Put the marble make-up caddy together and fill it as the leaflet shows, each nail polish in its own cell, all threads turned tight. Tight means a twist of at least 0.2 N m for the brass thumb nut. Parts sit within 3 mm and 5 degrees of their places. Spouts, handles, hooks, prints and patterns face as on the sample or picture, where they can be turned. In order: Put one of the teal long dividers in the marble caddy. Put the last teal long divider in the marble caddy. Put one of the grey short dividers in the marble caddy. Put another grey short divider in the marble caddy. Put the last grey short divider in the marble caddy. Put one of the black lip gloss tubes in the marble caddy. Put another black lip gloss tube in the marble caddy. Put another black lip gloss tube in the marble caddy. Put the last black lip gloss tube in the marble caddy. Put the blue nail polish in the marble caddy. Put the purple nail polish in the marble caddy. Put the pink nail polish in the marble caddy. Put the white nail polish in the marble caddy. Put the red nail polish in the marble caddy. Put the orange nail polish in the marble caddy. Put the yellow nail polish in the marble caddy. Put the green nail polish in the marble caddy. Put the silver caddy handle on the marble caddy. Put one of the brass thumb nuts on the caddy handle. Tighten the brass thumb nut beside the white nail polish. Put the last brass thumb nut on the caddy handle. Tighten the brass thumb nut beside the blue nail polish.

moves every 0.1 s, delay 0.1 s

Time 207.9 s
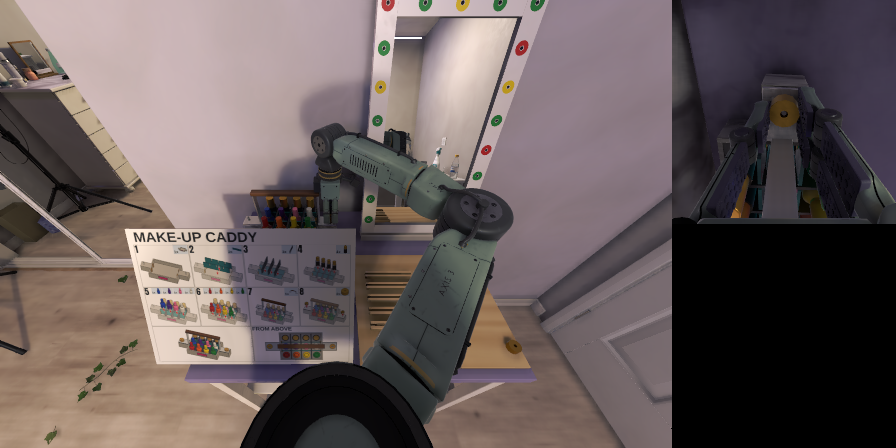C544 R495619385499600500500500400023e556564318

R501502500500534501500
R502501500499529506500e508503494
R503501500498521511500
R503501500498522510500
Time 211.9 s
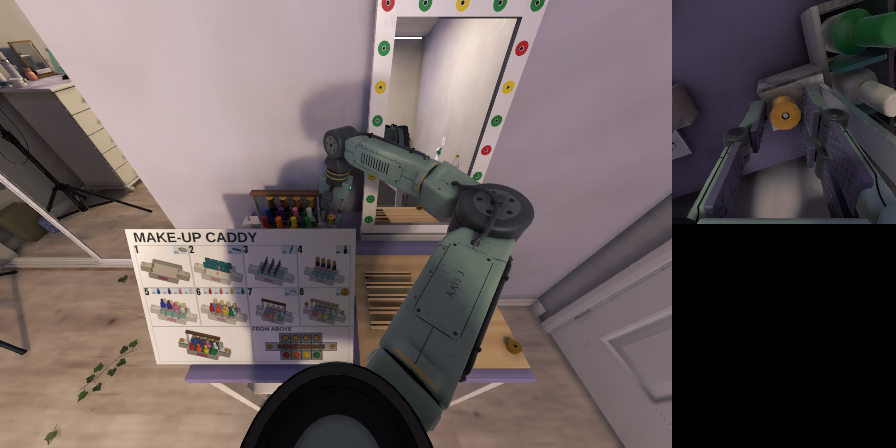C544 R496620385489599499403489520030e559560314

R500500500506445500500e501508501
R500500500506446500500
R500500500505454500500
R500501500504463500500e500506501
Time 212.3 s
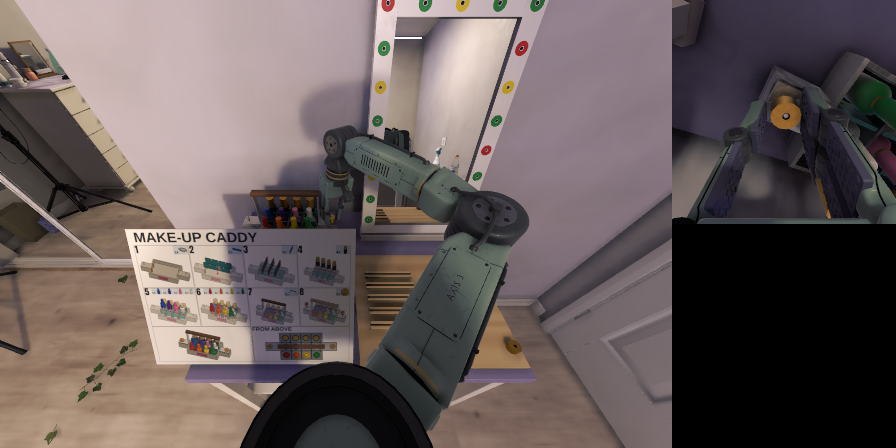C544 R496620385489599500416490447030e559563315

R500500500503479500500
R499500500501492500500
hold
hold
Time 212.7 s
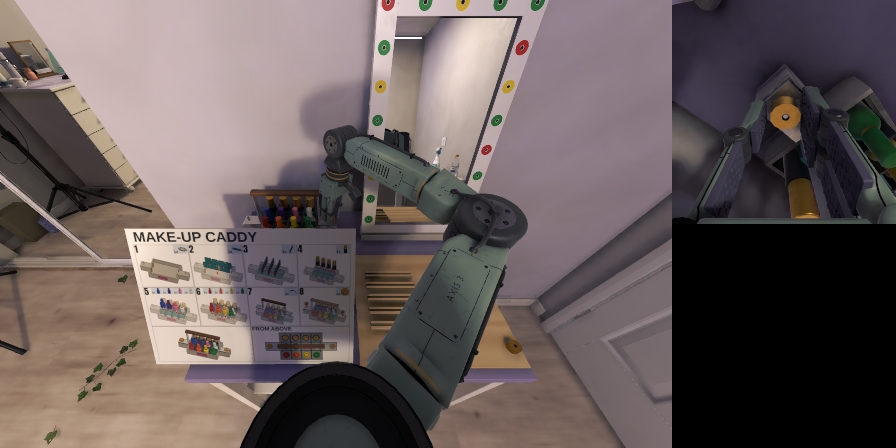C544 R496619386489599500433492426030e559565315

R501500500498514500486
R501500500497529500500e500494499
R500500500495544500500
R500500500494552500500e499490499
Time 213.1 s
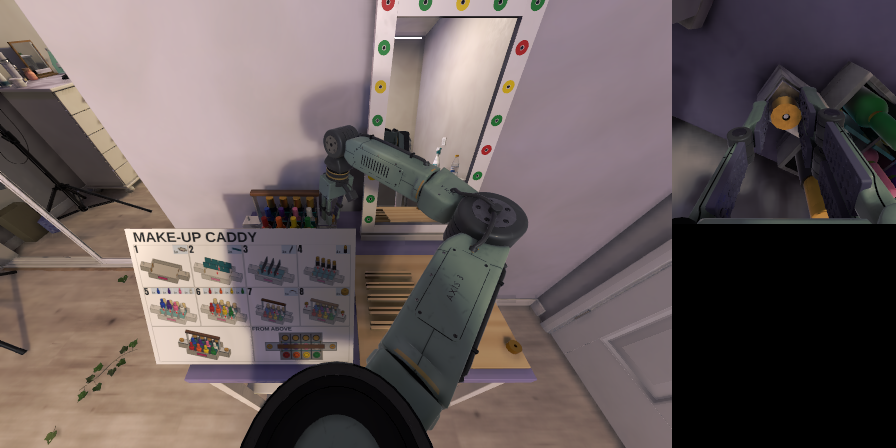C544 R496620385489599500416490446025e559564315

R500500500494557500500
R500500500494559500500e499488498
R500500500493558500500
R500500501493559501490e497488499
